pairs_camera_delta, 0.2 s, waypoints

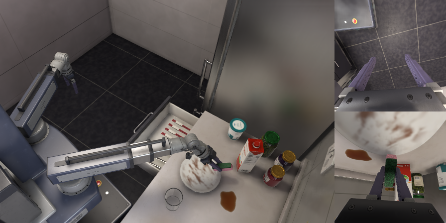R 257 268 1286, 63 56 54, 18 -78 60, 26. L -592 -148 1632, -5 61 79, -73 -57 39, 80. Camera 1422, 5 -61 -79

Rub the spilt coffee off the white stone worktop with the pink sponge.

R: position x=+18 y=+31 z=-22 rotation rx=-0.8 ry=+6.1 rz=+8.5 grip=-9 | L: position x=+0 y=+0 z=+0
